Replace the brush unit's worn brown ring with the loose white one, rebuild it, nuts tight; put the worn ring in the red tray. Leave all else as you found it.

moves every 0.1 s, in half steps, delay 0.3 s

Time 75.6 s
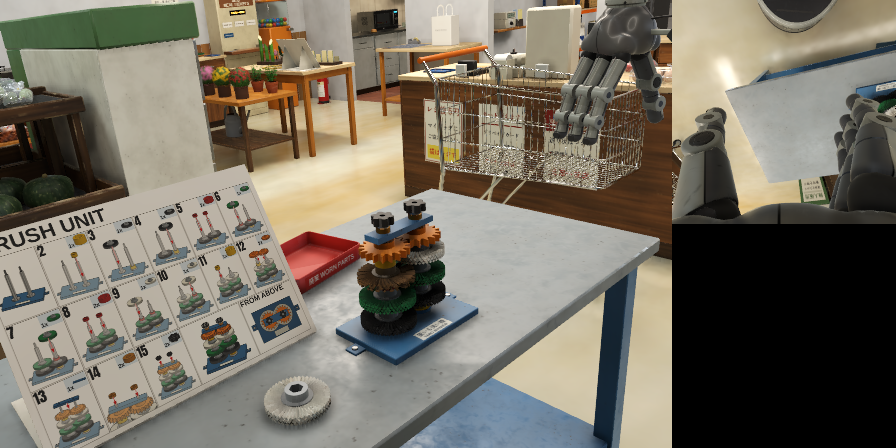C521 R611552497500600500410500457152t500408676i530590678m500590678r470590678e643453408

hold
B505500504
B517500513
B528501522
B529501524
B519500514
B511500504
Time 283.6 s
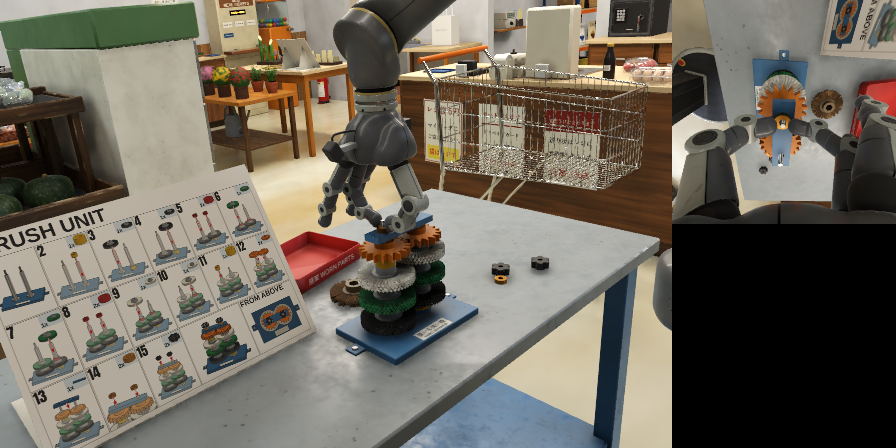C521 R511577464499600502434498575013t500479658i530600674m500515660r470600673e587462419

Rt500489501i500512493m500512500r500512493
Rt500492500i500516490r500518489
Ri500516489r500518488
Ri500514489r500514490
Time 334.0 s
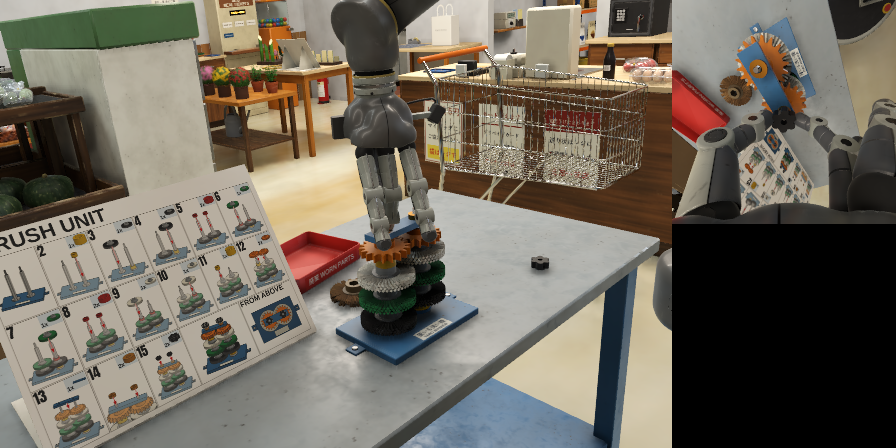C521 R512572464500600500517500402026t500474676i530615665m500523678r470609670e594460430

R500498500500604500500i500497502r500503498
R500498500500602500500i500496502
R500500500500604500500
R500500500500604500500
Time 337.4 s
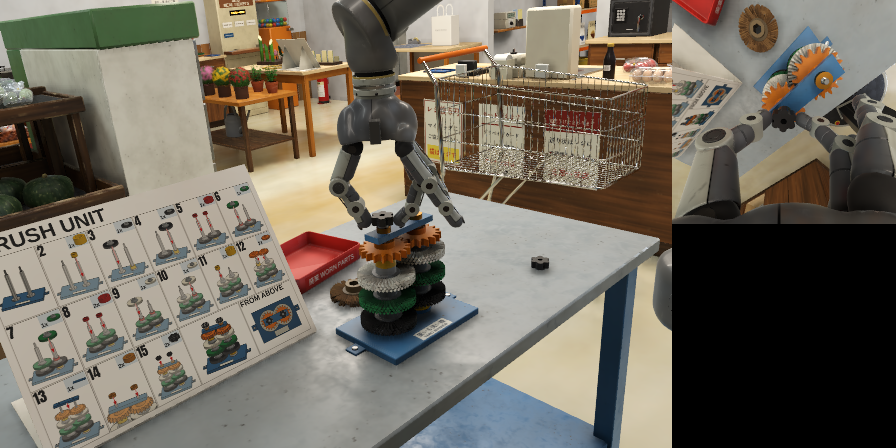C521 R512572463500600500599500490032t500471676i530597676m500526678r470605672e578468400

Ri500513491
R500498500500494500500
R502500501500458500500i500507494r500505496
R502500501500416500500i500505496r500505496
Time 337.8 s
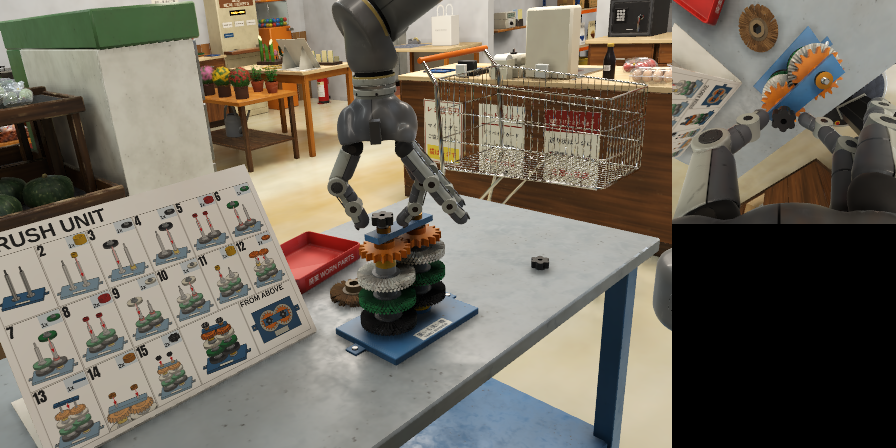C521 R512572463500600500600500490040t500467676i530613667m500530678r470615666e578468400

R502500501500394500500i500505496r500505496e519484531
R500498500500390500500r500505495
R498500499500390500500i500505496
R500498500500392500500i500504496
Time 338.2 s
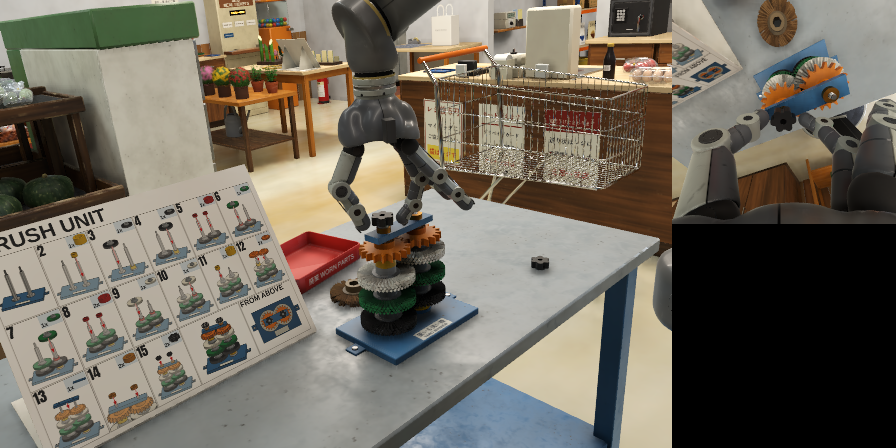C521 R512572463500600500597500523040t500467676i530618663m500531678r470620661e581466403

R502498501498394499500
R500500500498396499500
R500500500499396502500
R500500500499396502500
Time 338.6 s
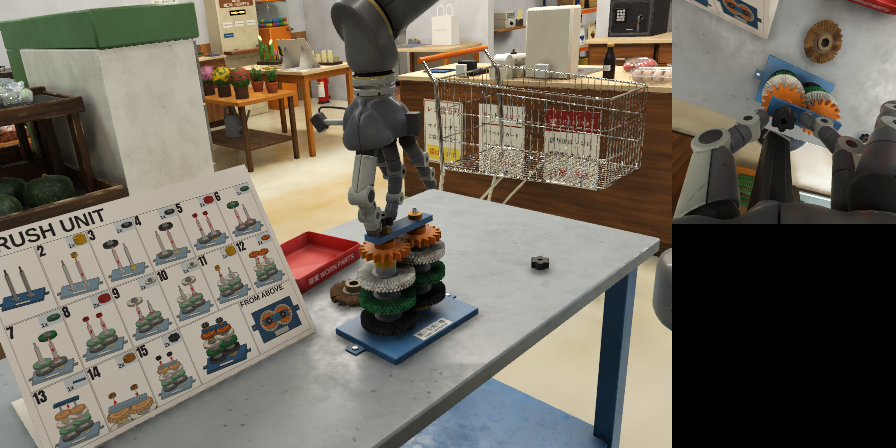C521 R512572464500600500538500592040t500467676i530623658m500531678r470624657e585463410

R502498501500398500500e509496515
R500498500500398500500
R500500497500396500500
R502500501500396500500
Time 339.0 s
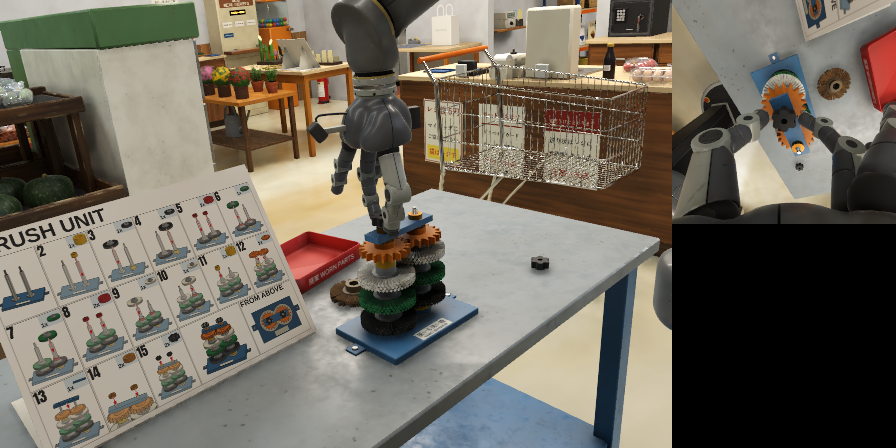C521 R512572464500600500460500592040t500467676i530625657m500531678r470625657e588462416

R502500501500396500500
R500500500500396500500
R500500500500398500500
R500500500500398500500
